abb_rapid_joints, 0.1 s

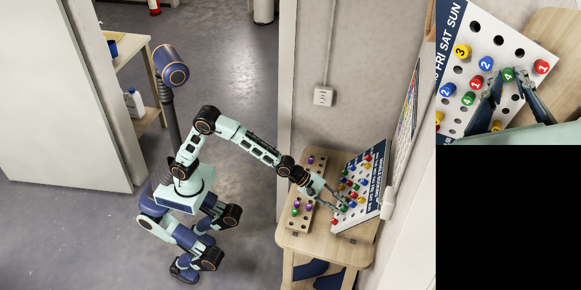R joints 6 22 5 101 -12 2 55, 737 -16 878, 82 0 -57, -40 -71 -58, 26. Torso joints 102. Base. Camera 748 -1003 2115, -34 65 -68, 92 38 -10
MoveAbsJ [5.8,21.7,5.0,101.3,-12.3,1.8,54.9], vmax, fine, tool0;
g_MoveTo 25.9;
Set_torso [101.7];
Set_base [0.0,0.0,0.0];

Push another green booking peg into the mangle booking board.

MoveAbsJ [5.8,21.6,5.0,101.4,-12.3,1.8,54.9], vmax, fine, tool0;
g_MoveTo 45.0;
Set_base [-0.2,0.0,0.0];
